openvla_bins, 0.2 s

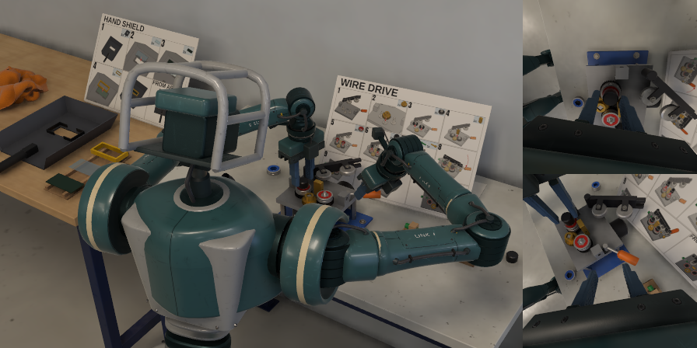R 253 38 1916, -27 43 86, 83 -36 44, 45. L 102 9 1998, 5 83 55, 77 -39 51, 36. Base. Camera 1268, -6 -83 -56

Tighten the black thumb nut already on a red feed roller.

128 128 128 128 128 128 104 128 131 130 128 128 128 83 128 128 128
